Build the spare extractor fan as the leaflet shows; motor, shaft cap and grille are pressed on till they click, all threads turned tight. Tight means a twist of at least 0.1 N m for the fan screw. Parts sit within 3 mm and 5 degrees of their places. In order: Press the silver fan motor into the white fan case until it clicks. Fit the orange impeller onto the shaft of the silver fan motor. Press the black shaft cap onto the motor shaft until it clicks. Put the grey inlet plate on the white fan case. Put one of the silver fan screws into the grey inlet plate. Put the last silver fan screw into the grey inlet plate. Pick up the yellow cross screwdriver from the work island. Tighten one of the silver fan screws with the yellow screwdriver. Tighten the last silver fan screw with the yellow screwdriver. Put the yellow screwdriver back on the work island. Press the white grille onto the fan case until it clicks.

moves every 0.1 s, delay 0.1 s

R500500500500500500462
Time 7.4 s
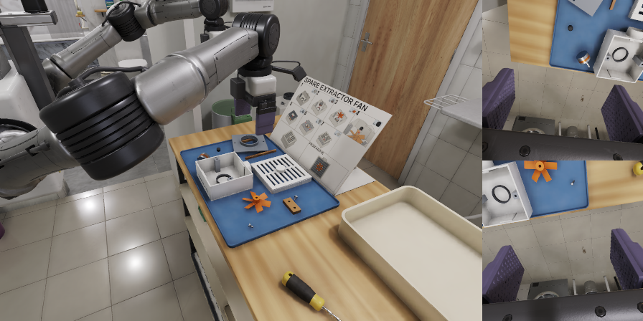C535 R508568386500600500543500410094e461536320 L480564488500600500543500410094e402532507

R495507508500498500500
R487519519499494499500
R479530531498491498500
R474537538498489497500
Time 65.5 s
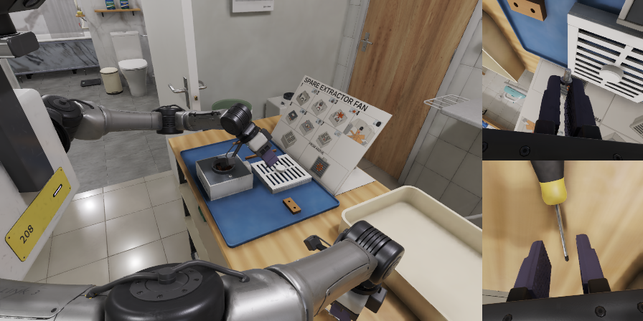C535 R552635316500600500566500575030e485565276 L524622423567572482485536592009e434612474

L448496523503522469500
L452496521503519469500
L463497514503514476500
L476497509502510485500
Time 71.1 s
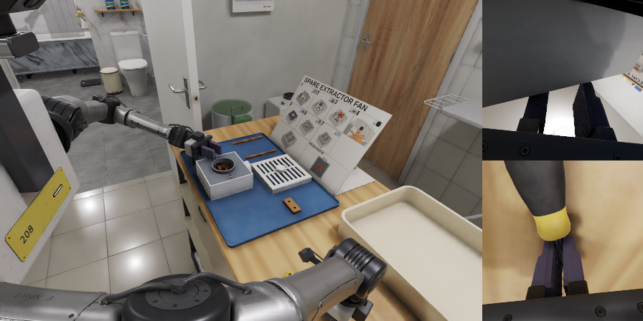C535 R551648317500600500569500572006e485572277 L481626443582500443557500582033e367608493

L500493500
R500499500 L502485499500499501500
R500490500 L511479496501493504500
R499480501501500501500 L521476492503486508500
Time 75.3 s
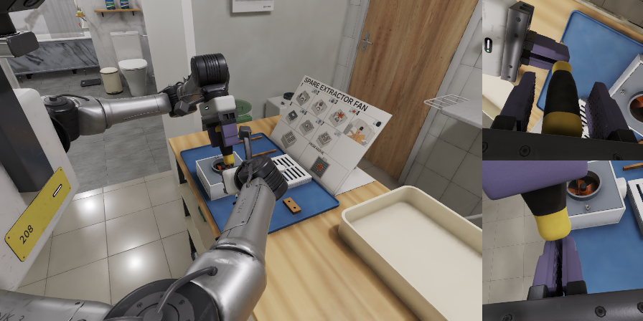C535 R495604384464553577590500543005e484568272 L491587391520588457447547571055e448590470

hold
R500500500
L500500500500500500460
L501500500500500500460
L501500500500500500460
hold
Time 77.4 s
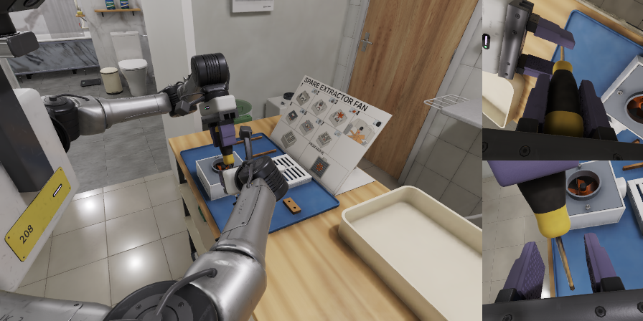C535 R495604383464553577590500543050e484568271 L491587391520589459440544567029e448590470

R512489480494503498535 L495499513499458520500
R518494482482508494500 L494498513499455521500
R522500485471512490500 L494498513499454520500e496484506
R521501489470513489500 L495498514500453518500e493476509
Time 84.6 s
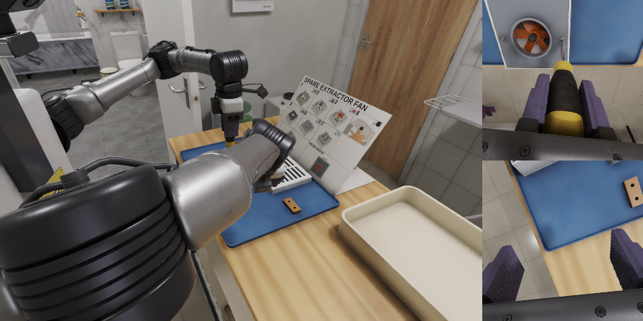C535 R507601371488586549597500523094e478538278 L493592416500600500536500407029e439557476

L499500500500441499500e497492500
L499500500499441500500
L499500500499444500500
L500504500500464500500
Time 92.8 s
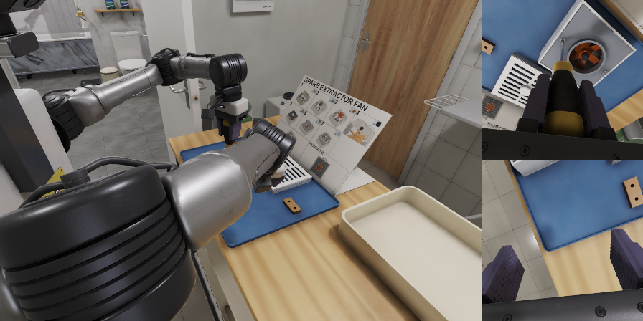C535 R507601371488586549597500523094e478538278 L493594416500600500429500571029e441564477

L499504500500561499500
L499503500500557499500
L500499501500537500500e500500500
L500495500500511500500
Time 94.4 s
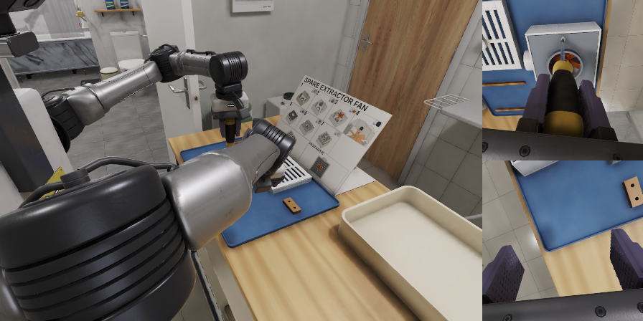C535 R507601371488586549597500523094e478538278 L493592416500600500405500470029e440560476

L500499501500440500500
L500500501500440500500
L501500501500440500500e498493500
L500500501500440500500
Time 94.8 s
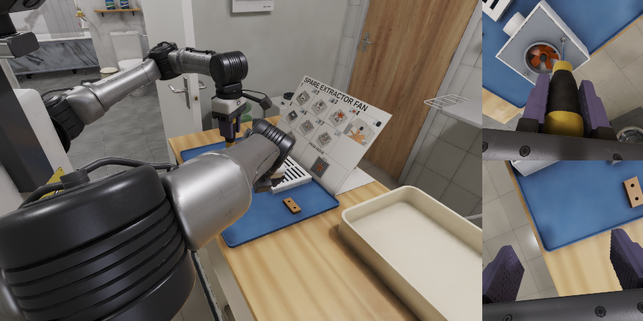C535 R507601371488586549597500523094e477538278 L493592416500600500461500408029e440558477

L500499501500440500500
L499500500499441500500e497493500
L499500500499440500500
L499500501500440500500
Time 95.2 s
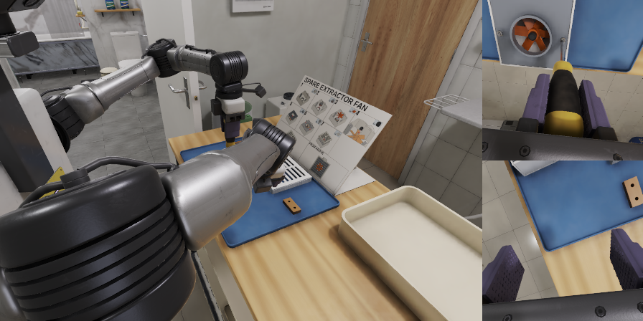C535 R507601371488586549597500523094e478538278 L493592416500600500545500411029e439555476

L500500501500440500500e498492499
L500500500500444500500
L500503500500464500500
L499508500
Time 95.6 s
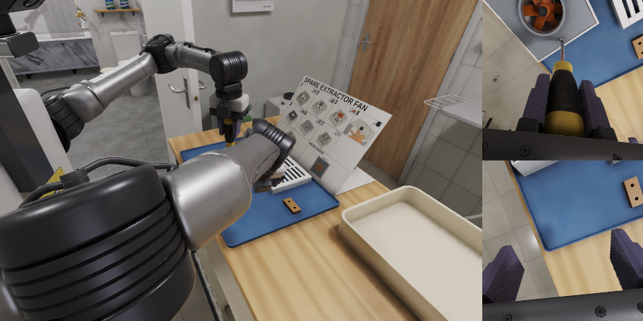C535 R507601371488586549597500523094e478538278 L493592416500600500597500475029e438552476

hold
L500503500500500500500
hold
hold
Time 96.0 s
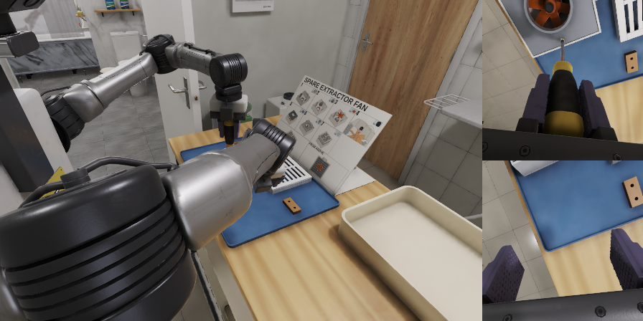C535 R507601371488586549597500523094e478538278 L493594416500600500599500488029e438552476

L500503500500525500500
L500504500500549499500
L500504500500560499500e501506501
L501504500500561500500
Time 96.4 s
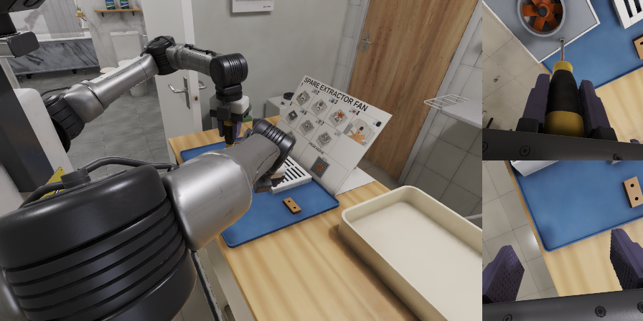C535 R507601371488586549597500523094e478538278 L493594416500600500590500456029e438554477

L501504500501561500500
L500504500501561500500
L500504500501561499500e501506501
L500504500500561500500e501506501
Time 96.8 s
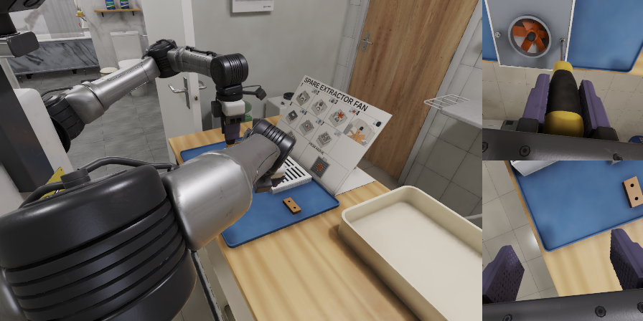C535 R507601371488586549597500523094e478538278 L493594416500600500525500403029e439556477

L500504500501561500500e502506500
L500504500501561499500e502507500
L499504500501561499500e501507501
L499504500501561499500e501507501
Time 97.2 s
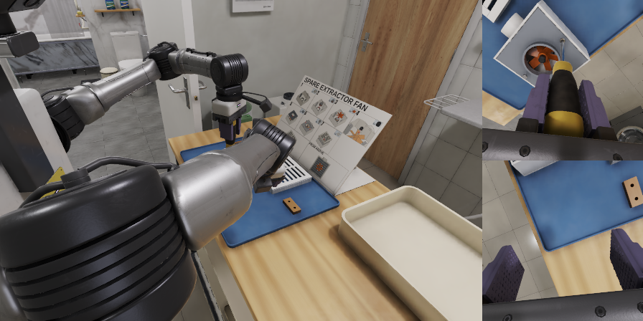C535 R507601371488586549597500523094e478538278 L493594416500600499442499419029e440558477

L500504500501561500500e502507500
L500504500501561500500e501507501
L499504501501561499500e500505501
L499504501501561499500e500505501
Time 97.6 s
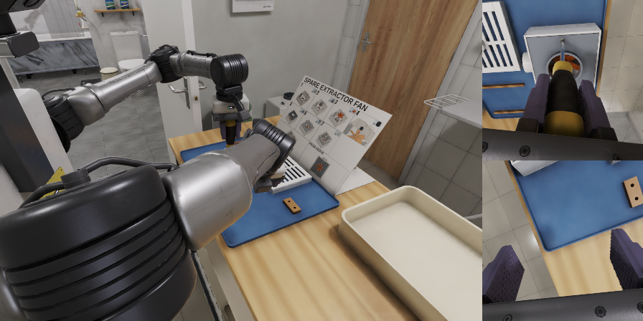C535 R507601371488586549597500523094e478538278 L493594416499600499400499492029e440561477

L499504501501561499500e500505501
L500504501501561499500
L500504501501561499500
L500504501501561499500
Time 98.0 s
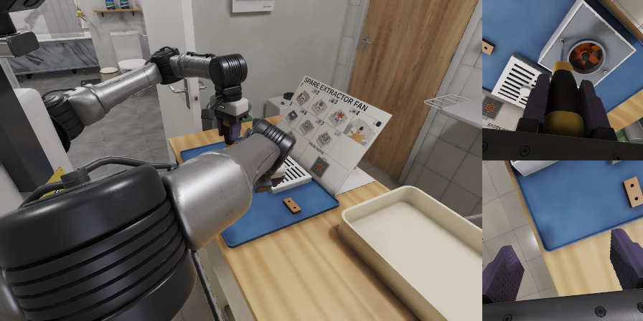C535 R507601371488586549597500523094e478538278 L493594416500600499430500571029e440562477

L500504501501561499500e500506501
L500503501500557499500e500502500
L500499501500537499500
L500495501500511499500
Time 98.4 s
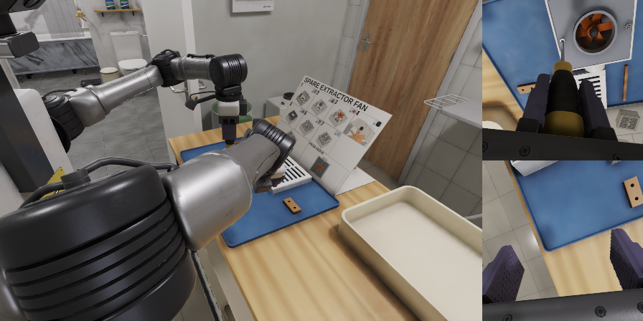C535 R507601371488586549597500523094e478538278 L493594416499600500507500600029e441564477

L500495500500479500500
L500497499500454500500
L500499499500443500500
L501499499500441500500e499494500
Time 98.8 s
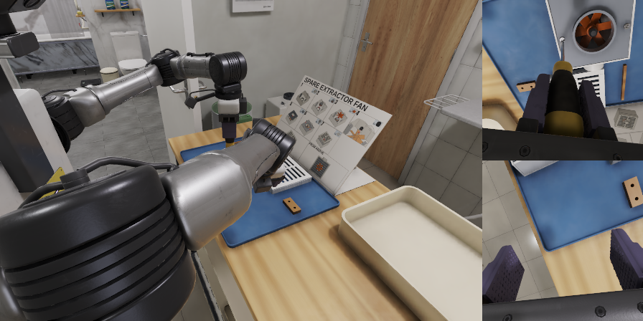C535 R507601371488586549597500523094e478538278 L493593416500600500486500599029e441564477

L501500500500440500500
L501500500500440500500
L500500500500440500500e499493499
L501500500500440501500
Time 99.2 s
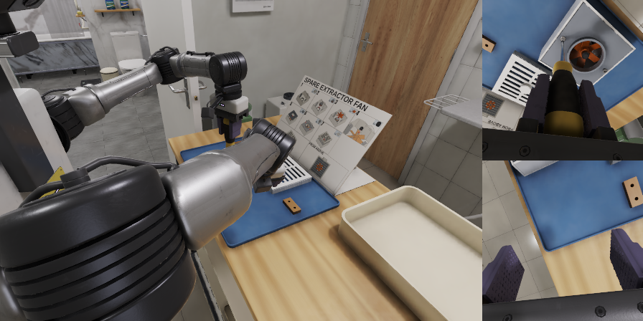C535 R507601371488586549597500523094e478538278 L493593416500600500416500554029e440562477

L501500500500440500500
L501500500500440500500e499493499
L500499500499440500500
L501499501499440500500
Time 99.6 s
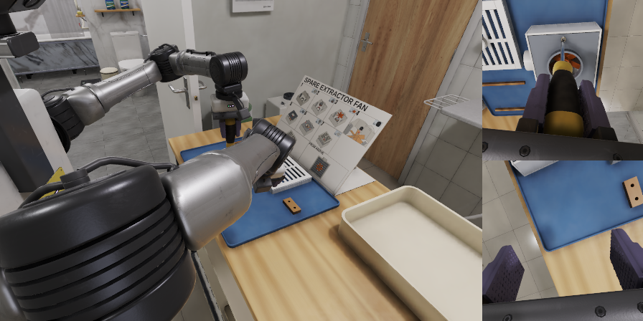C535 R507601371488586549597500523094e478538278 L493593416500600500405500470029e440559476

L501500501500441500500e498494500
L500500501500441500500
L500500501500440500500
L500500501500440500500e498493500
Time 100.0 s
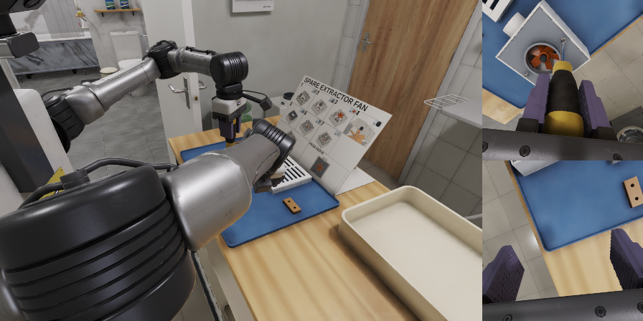C535 R507601371488586549597500523094e477538278 L493593416500600500461500408029e439557477

L500500500500440500500
L500499500499440500500
L499500501499440500500e497494500
L499499501500440500500
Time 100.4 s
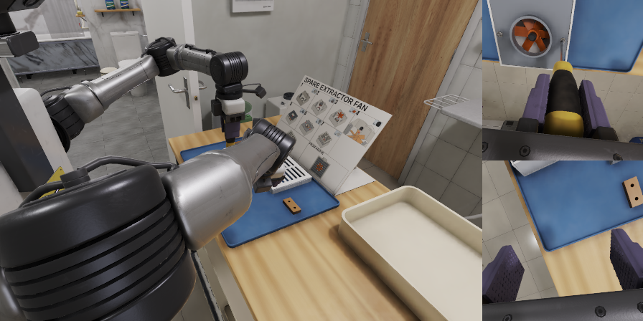C535 R507601371488586549597500523094e478538278 L493593416500600500545500411029e438554476

L499499500500440500500
L500500500500444500500e498493499
L500505500500464500500
L500508500
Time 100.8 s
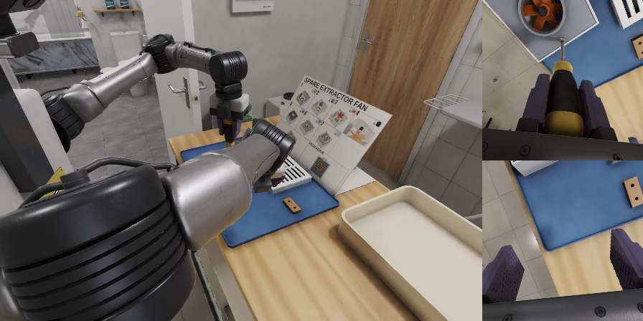C535 R507601371488586549597500523094e477538278 L493593417500600500597500475029e437552476

L499507500500498500500
hold
hold
hold
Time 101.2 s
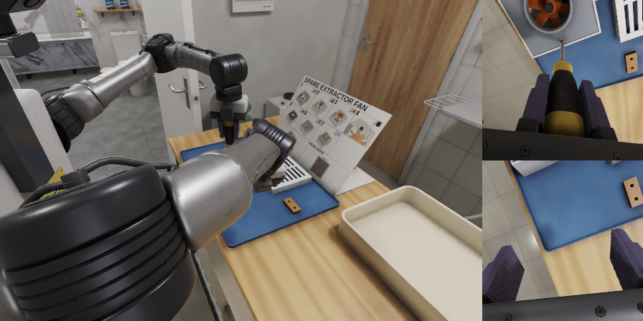C535 R507601371488586549597500523094e477538278 L493594416500600500599500488029e437552476

L500504500500524500500
L501504500500549500500
L501504500501560500500e502507501
L501504500501561500500e502504500
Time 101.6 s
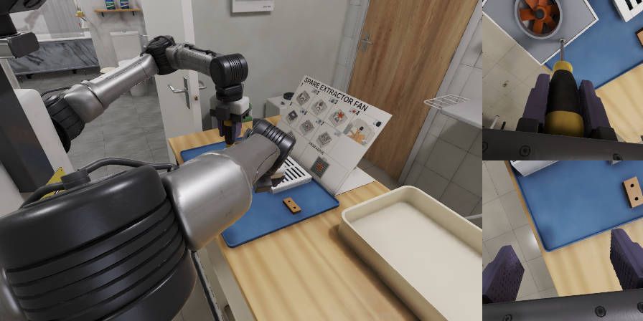C535 R507601371488586549597500523094e478538278 L493594416500600500585500447029e438553477

L500504500500561500500e502507501
L500504500500561499500e502508501
L500504500501561499500e502506500
L500504500501561499500
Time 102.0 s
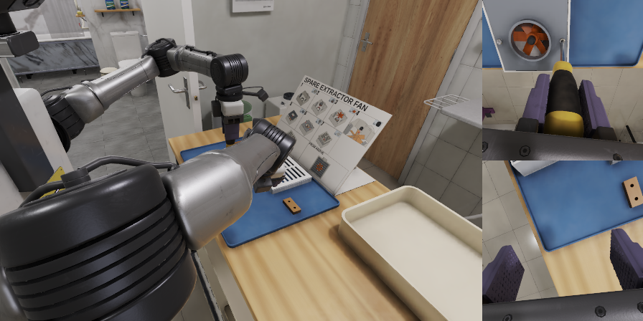C535 R507601371488586549597500523094e478538278 L493594416500600499514499401029e438555477

L500504500501561500500
L500504500501561500500
L500504500501561499500e501506501
L499504500501561499500e501504500
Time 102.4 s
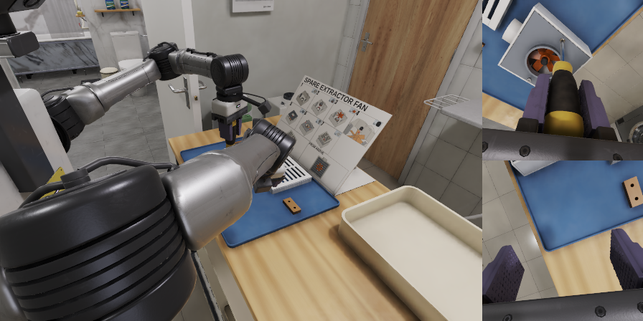C535 R507601371488586549597500523094e478538278 L493594416499600499434499425029e440558477

L499504501501561499500e500505501
L500504501501561499500e501507501
L500504501501561499500e501507501
L500504501501561499500e501508501
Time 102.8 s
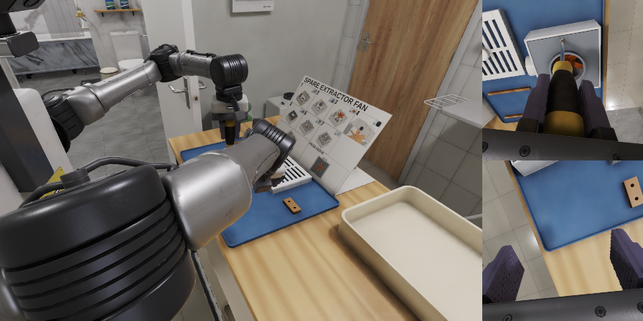C535 R507601371488586549597500523094e478538278 L493594416499600499400499502029e440560477

L500504501501561499500e501508501
L500504501501561499500e500505501
L500504501501561499500e500505501
L500504501501561499500e500505501
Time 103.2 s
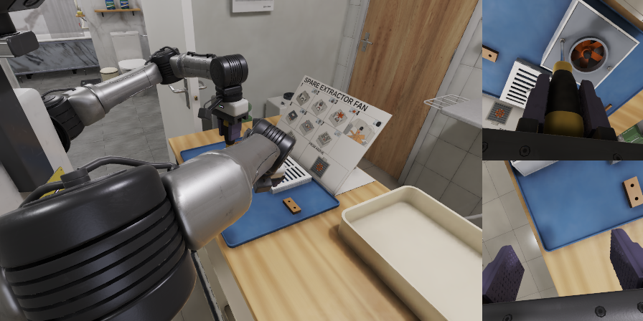C535 R507601371488586549597500523094e478538278 L493594416499600499437500578029e440562477

L500504501500561498500
L500503501500557499500
L500499501500537499500
L500496500501511499500
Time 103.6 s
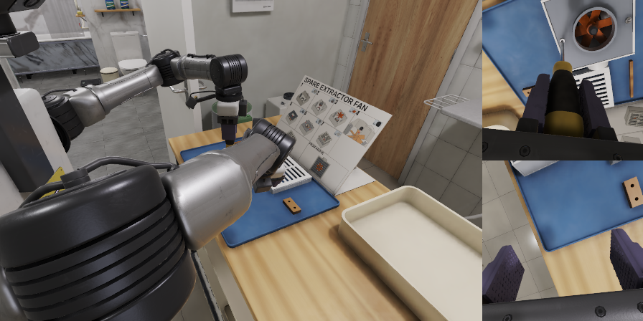C535 R507601371488586549597500523094e478538278 L493594416499600500513501599029e441564477

L500495500500480499500
L501497500500455499500e498492500
L501499500500443500500
L500499499500440501500
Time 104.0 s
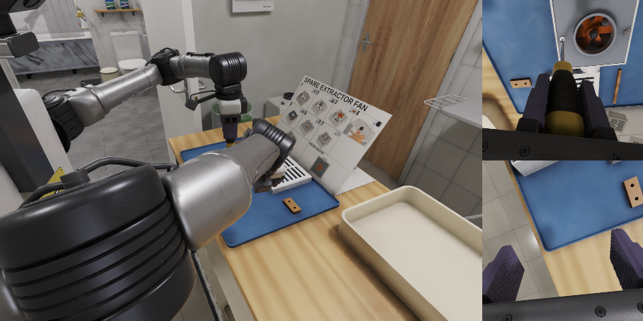C535 R507601371488586549597500523094e478538278 L493593416500600500476500597029e440563477

L500499499500440500500
L501500500500440500500e499492499
L501500500500440500500
L501500500500440500500
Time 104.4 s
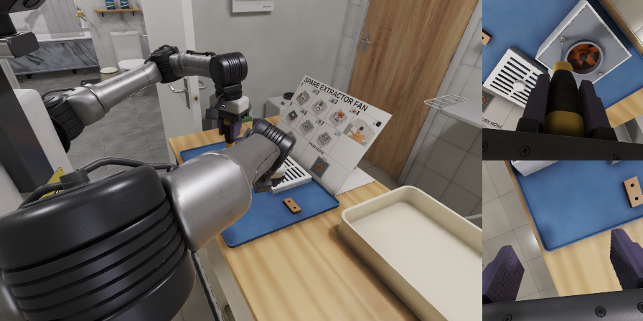C535 R507601371488586549597500523094e477538278 L493593416500600500410500544029e440561477

L501500500500440500500
L501500500499440500500e498494500
L500500501499440500500
L500499501500440500500
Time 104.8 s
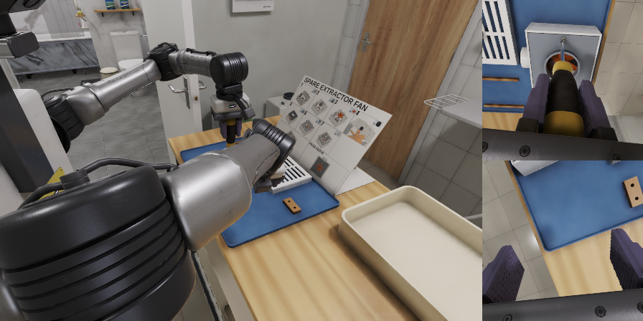C535 R507601371488586549597500523094e478538278 L493593416500600500408500460029e440559476

L500500501500441500500e499493499
L501500500500441500500
L501499501500440500500
L500500501500440500500e498494500
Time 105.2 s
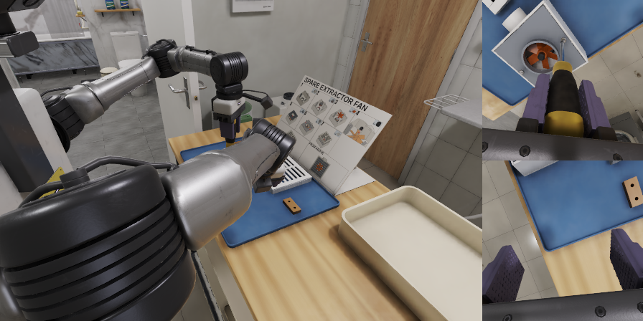C535 R507601371488586549597500523094e478538278 L494593416500600500471500404029e439556476

L499500501499440500500
L499500501499440500500e496491500
L500500500500440500500
L500499500500440500500
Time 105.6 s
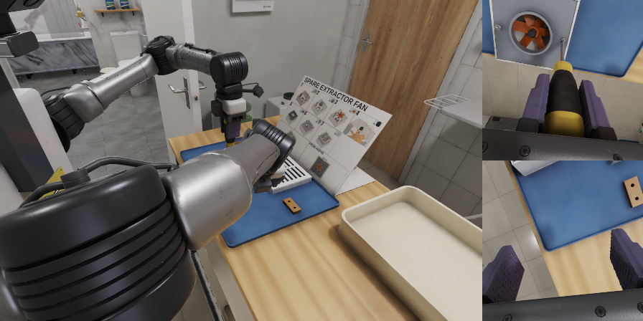C535 R507601371488586549597500523094e478538278 L493593417500600500555500416029e438553477

L499499500500440500500
L499500500500444500500e497493500
L499505500500464500500
L500508500
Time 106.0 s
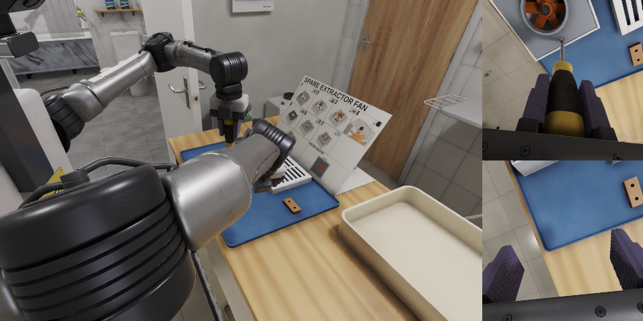C535 R507601371488586549597500523094e478538278 L493593417500600500598500482029e437551476

L500506500
L500504500500500500500
hold
hold
L500505500500522500500
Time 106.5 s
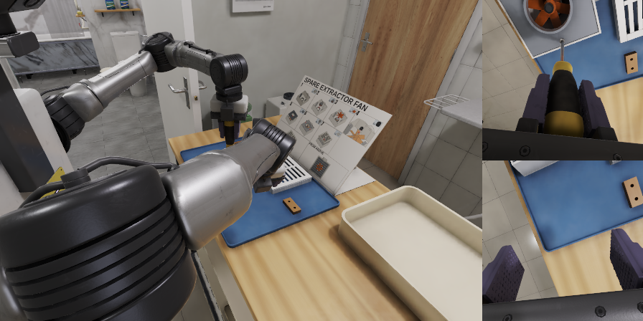C535 R507601371488586549597500523094e478538278 L493594417500600500599500488029e437551476

L501505501500543500500
L501506501500552500500e502507501
L500506500501553499500e501505501
L500506500501554499500e501506501
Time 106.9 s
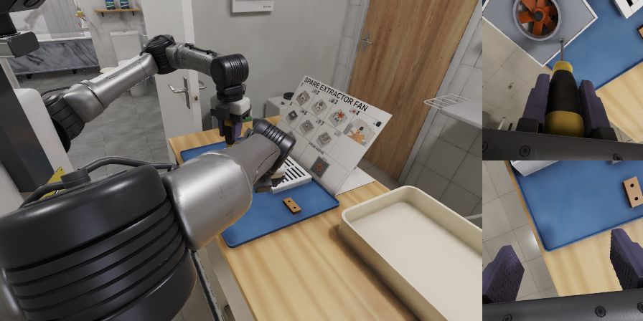C535 R507601371488586549597500523094e478538278 L494594417499600499583500444029e438553476

L500506500501554499500e502508501
L500506500501553500500e502508501
L500506500501553500500e502508501
L500506501501554500500e502506500
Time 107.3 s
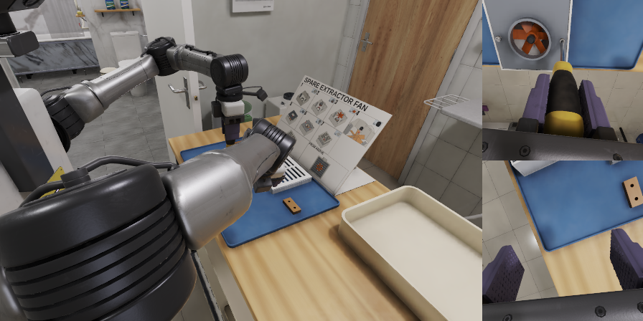C535 R507601371488586549597500523094e478538278 L494594416500600499521499402029e438555477

L499506501501554499500
L499506501501554499500
L500506500501552499500
L500506500502548500500
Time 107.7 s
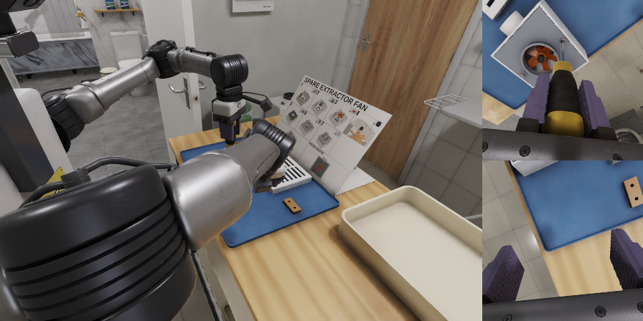C535 R507601371488586549597500523094e478538278 L493594416500600499447499415029e439557477

L500506501502543499500e501504500
L499506501501540499500e500504501
L499506501501539499500e500504501
L500506501502539499500e501504500
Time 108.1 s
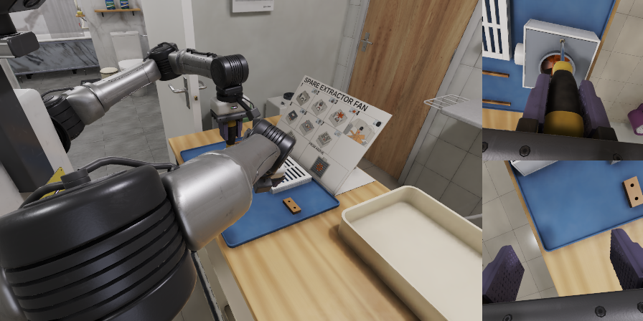C535 R507601371488586549597500523094e478538278 L493594416499600499407499463029e439559477

L500506501501539499500e501505500
L500505501501539499500e500504501
L499505501501539499500
L499505501501539499500
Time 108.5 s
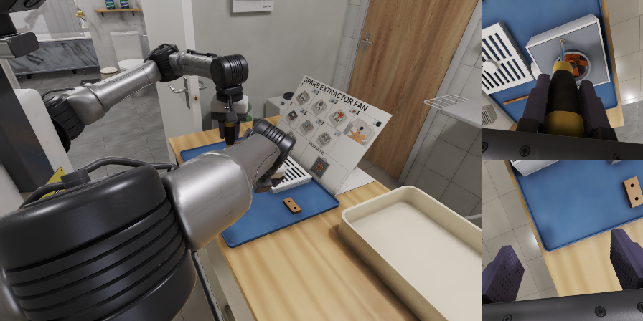C535 R507601371488586549597500523094e478538278 L493594416499600499401499517029e440560477

L500505502501539499500
L500505502501539499500
L500505501501538499500
L500505501501530499500
